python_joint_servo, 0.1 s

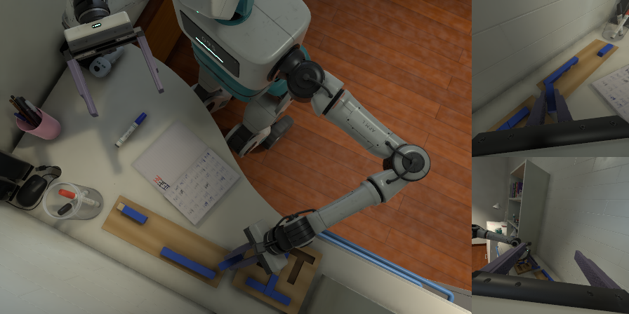R joints 67 21 -18 129 -106 74 16, 396 22 433, 39 92 -9, 92 -39 7, 128. L joints 76 96 -82 114 -92 39 0, 504 422 75, 67 -22 -71, -31 -95 0, 21. Torso joints 212. Base. Camera 429 350 1104, -14 -12 -98, -69 72 1
right.servo_j([1.163, 0.366, -0.313, 2.252, -1.855, 1.300, 0.284])
right.gripper.move(0.128)
left.servo_j([1.320, 1.668, -1.431, 1.981, -1.600, 0.676, 0.008])
left.gripper.move(0.021)
torso.move(0.212)
base.move(0.000, 0.000, 0.000)

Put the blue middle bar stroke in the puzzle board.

left.servo_j([1.308, 1.682, -1.414, 2.067, -1.850, 0.716, 0.373])
left.gripper.move(0.000)
